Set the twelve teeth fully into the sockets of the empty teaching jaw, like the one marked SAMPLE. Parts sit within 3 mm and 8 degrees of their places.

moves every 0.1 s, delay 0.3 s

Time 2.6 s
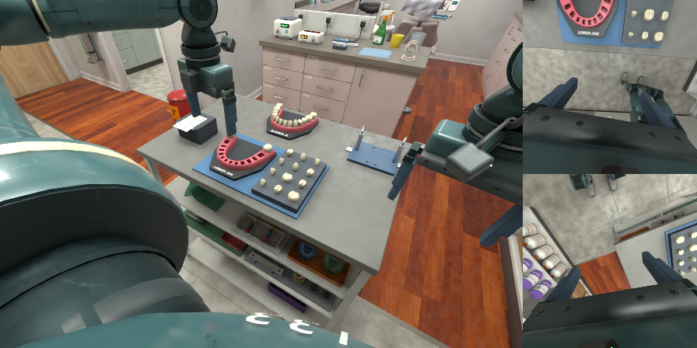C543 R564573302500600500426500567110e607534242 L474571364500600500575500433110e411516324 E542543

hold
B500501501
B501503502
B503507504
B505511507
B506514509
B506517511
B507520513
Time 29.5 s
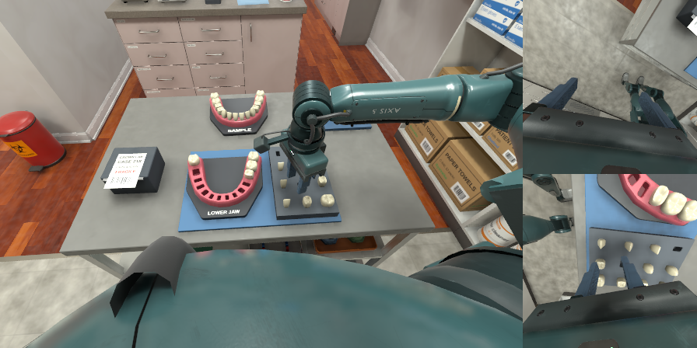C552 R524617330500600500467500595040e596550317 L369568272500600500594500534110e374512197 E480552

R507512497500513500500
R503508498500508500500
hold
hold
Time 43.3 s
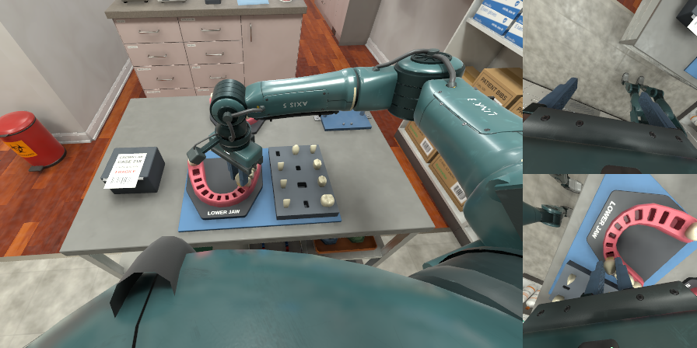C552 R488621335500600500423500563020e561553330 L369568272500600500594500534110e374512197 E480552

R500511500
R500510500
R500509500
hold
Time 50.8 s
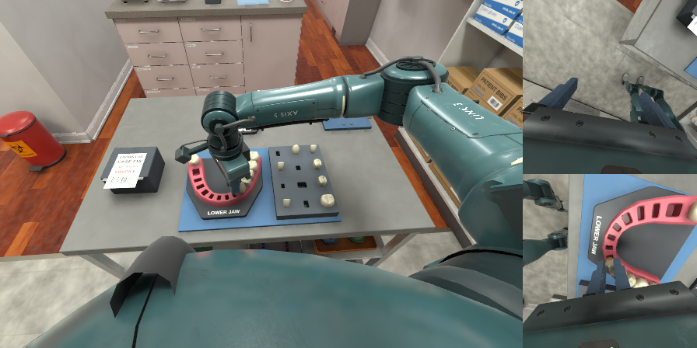C552 R483623332500600500450500587015e557556330 L369568272500600500594500534110e374512197 E480552

R500510500
hold
R500502500
hold
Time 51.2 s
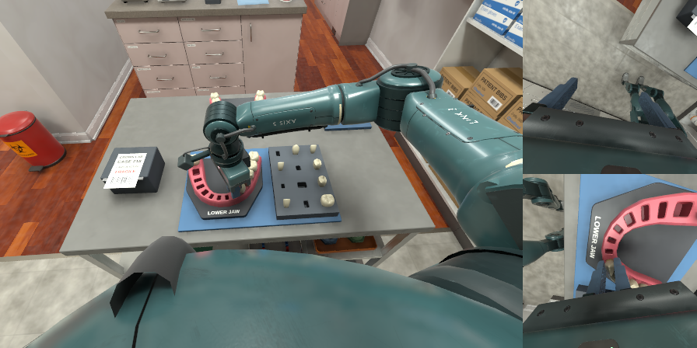C552 R484628332500600500450500587015e557558329 L369568272500600500594500534110e374512197 E480552

hold
R500502500500501500510
hold
R500501500500500500500
hold
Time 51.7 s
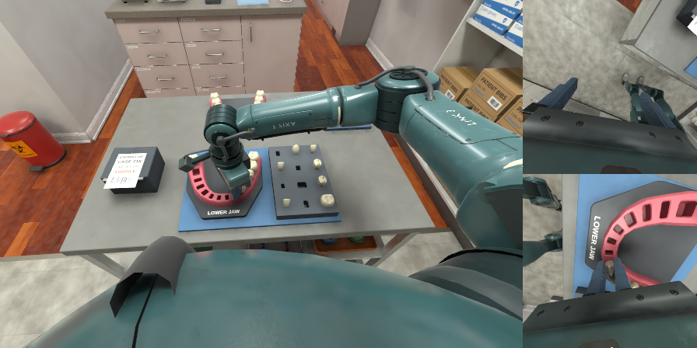C552 R483628332500600500450500587018e557558329 L369568272500600500594500534110e374512197 E480552

hold
R500500500
hold
hold
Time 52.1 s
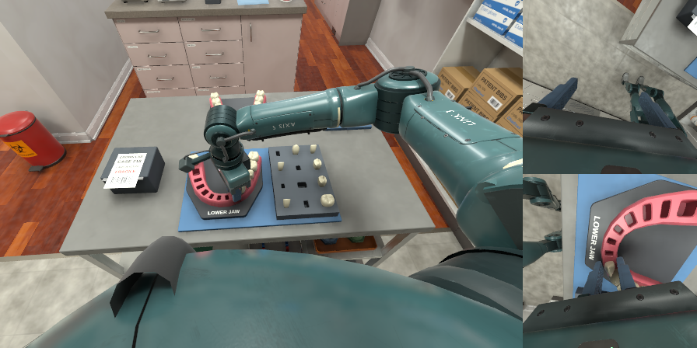C552 R484628332500600500450500587025e557558329 L369568272500600500594500534110e374512197 E480552

hold
hold
hold
hold
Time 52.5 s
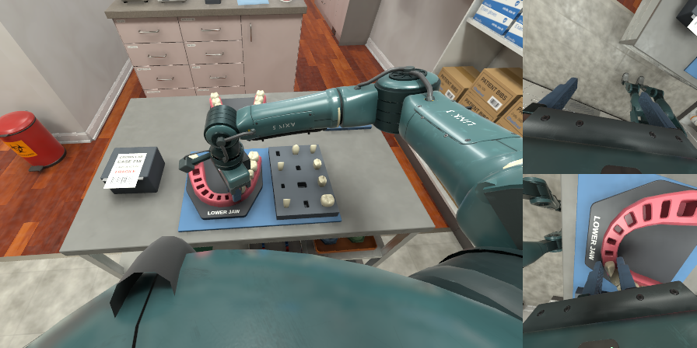C552 R484628332500600500450500587025e557558329 L369568272500600500594500534110e374512197 E480552

R500493500
R501484500
R504474500500502500500
R511469498500505500504
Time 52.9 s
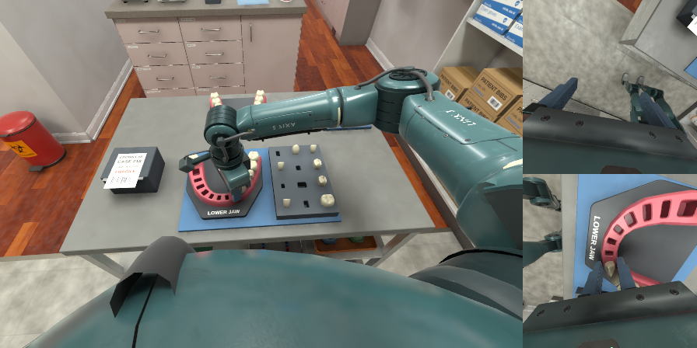C552 R484626332500600500450500587025e557557329 L369568272500600500594500534110e374512197 E480552

R526476495500510500500
R542488493500515500506
R550497492500517500500
R550502491500518499500
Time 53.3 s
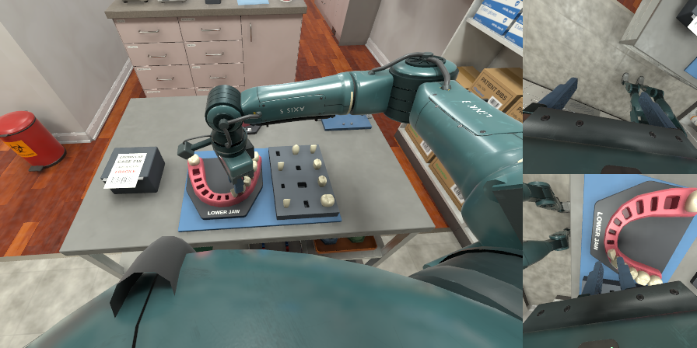C552 R489616331500600500458500591029e564552330 L369568272500600500594500534110e374512197 E480552

R544508492499516499500
R537513493499514500500
R523515496500510500500
R510514498500507499500
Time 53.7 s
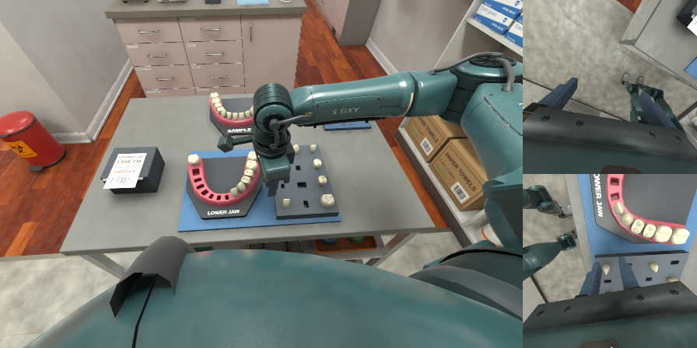C552 R510617327500600500482500598031e584552324 L369568272500600500594500534110e374512197 E480552

R502509500
hold
hold
hold
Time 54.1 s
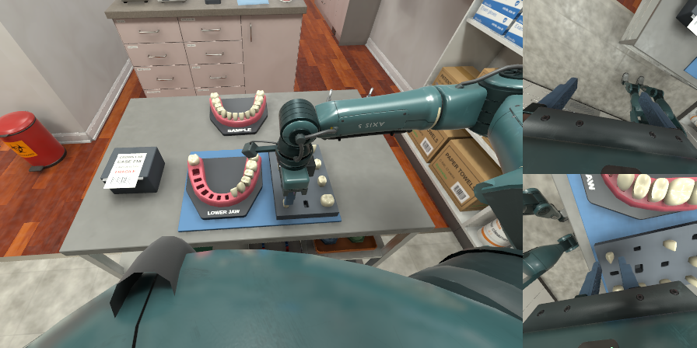C552 R516622326500600500493500600031e590553321 L369568272500600500594500534110e374512197 E480552

R500505500
R500511500
R499516500
R499516500500500501500
R500514500
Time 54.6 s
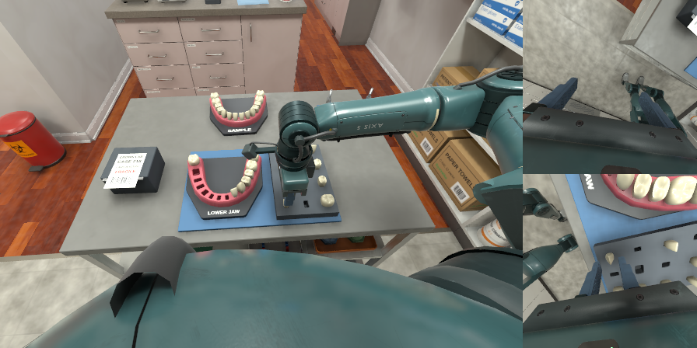C552 R516624326501600500493500600031e589555321 L369568272500600500594500534110e374512197 E480552

R500510500
R500505500
R500502500
hold
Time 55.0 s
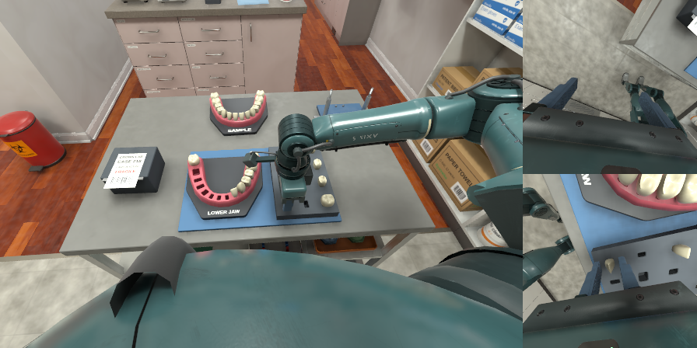C552 R516630326500600500493500600031e589557320 L369568272500600500594500534110e374512197 E480552

R500500500500501500469
hold
hold
hold
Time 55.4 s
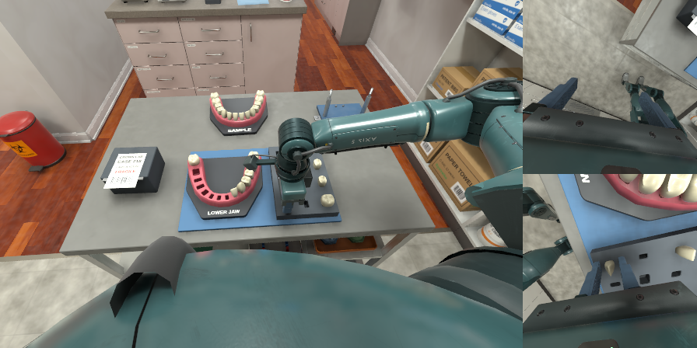C552 R516631326500600500493500600031e589557320 L369568272500600500594500534110e374512197 E480552

hold
hold
hold
hold
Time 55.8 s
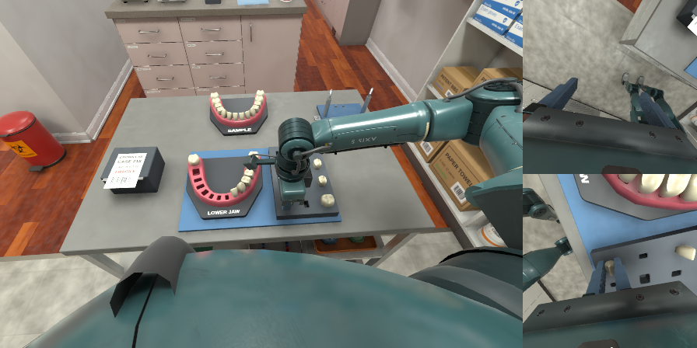C552 R516631326500600500494500600015e589557320 L369568272500600500594500534110e374512197 E480552

R500494500
R500486500
R500476500500499500500e502487502
R498468500500498499500e501483504
R489464501500497499500
R477466502500496500500
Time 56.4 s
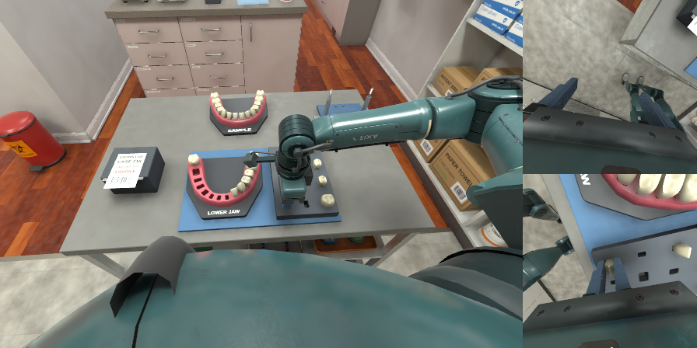C552 R516625326500600500493500600015e589555320 L369568272500600500594500534110e374512197 E480552

R464479504500496500500
R456493505499496500500
R452500505500496500500
R453502505500496500500
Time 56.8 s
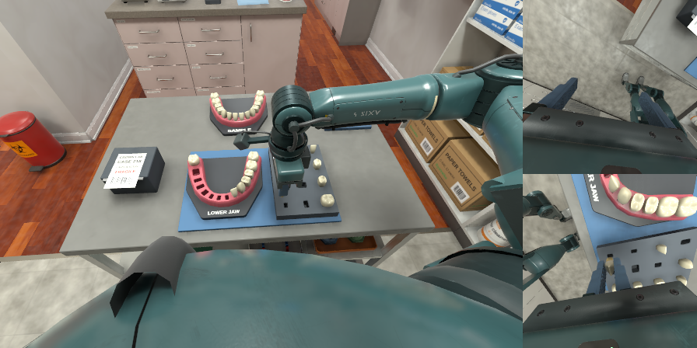C552 R509612327500600500489500599015e581550325 L369568272500600500594500534110e374512197 E480552

R458503505500496500500
R464502504500496501500
R474501503
R484501502
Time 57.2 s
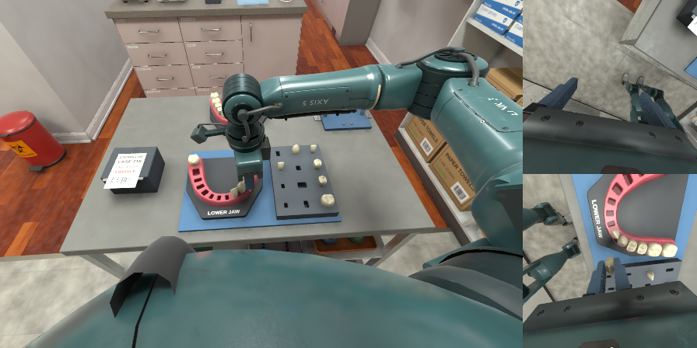C552 R489612329501600499483501599015e561552330 L369568272500600500594500534110e374512197 E480552

R493501501501499500500
R498500500
R500500500500500500500
hold
